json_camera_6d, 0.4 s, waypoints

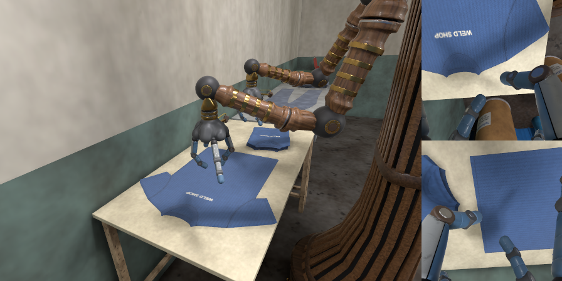R 230 -127 1341, 5 92 39, -98 12 -15, 50, tips 0 -36 179, 142 0 161, 0 34 178, -142 0 161. L 7 86 890, 6 92 39, 98 -13 15, 42, tips 0 33 177, 144 0 159, 0 -28 176, -140 0 162. Base. Camera 1492, -6 -92 -39
{"right": {"position": [0.230, -0.127, 1.341], "rotation": [0.184, 0.375, -0.908, -0.982, 0.120, -0.149], "gripper": 0.050, "thumb": [0.000, -0.036, 0.179], "index": [0.142, 0.000, 0.161], "middle": [0.000, 0.034, 0.178], "ring": [-0.142, 0.000, 0.161]}, "left": {"position": [0.007, 0.086, 0.890], "rotation": [-0.188, -0.376, 0.907, 0.980, -0.131, 0.149], "gripper": 0.042, "thumb": [0.000, 0.033, 0.177], "index": [0.144, 0.000, 0.159], "middle": [0.000, -0.028, 0.176], "ring": [-0.140, 0.000, 0.162]}, "base": [0.000, 0.000, 0.000]}

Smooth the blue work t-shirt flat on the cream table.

{"right": {"position": [0.242, -0.124, 1.341], "rotation": [-0.006, 0.390, -0.921, -0.998, 0.049, 0.028], "gripper": 0.050, "thumb": [0.000, -0.035, 0.179], "index": [0.147, 0.000, 0.157], "middle": [0.000, 0.035, 0.179], "ring": [-0.147, 0.000, 0.157]}, "left": {"position": [0.000, 0.090, 0.885], "rotation": [0.004, -0.387, 0.922, 0.998, -0.052, -0.027], "gripper": 0.050, "thumb": [0.000, 0.034, 0.179], "index": [0.146, 0.000, 0.158], "middle": [0.000, -0.034, 0.179], "ring": [-0.146, 0.000, 0.158]}, "base": [0.000, 0.000, 0.000]}
